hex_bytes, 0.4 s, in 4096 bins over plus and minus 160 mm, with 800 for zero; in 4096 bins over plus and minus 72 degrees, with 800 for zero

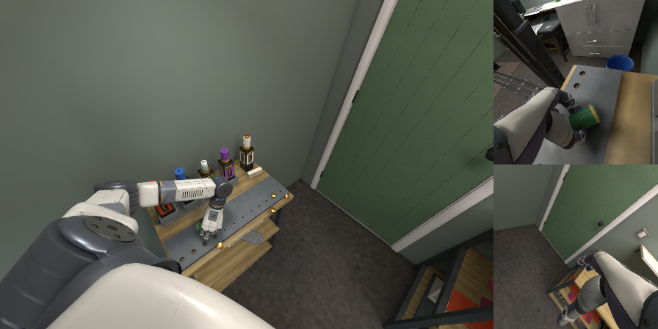R 586 373 -4, 0 100 0, 53 0 85, 96, tips 15 -12 123, 21 106 124, 4 106 125, -13 107 122, -28 104 102. L -174 724 359, -25 95 19, 12 -16 98, 34, tips 15 -21 124, 24 -70 125, 7 -70 126, -10 -40 66, -21 -39 59. Base. Head 32 44. Camera 765, 0 69 72, 100 0 0

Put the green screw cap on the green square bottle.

80080080080080080000080080080080080080080080080080080080080080080084A87F6887C97DA787D1081777C7D37FE84C7E67F58437ED8007FF7DD8037FD7ED800800800800800
